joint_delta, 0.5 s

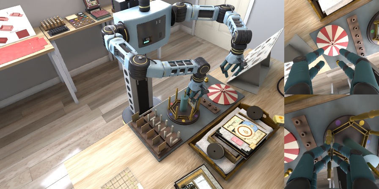R joints 82 5 -96 76 -97 83 -8, 464 38 103, 0 -3 -100, -18 -98 3, 3, tips 18 -9 131, 19 10 131, -19 10 131, -19 -10 131. L joints 84 56 -84 98 -93 92 -72, 495 270 187, 0 0 -100, -40 -92 0, 36, tips 19 26 131, 19 -26 131, -19 -26 131, -19 26 131. Torso joints 686. Base. Camera 932 -556 870, -62 34 -71, 54 84 -7

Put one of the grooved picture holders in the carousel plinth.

R498499499500499499501509t500494500i500505500m500505500r500496500 L500501500502500500501499t500500500i500501500m500500500r500500500 B500500500
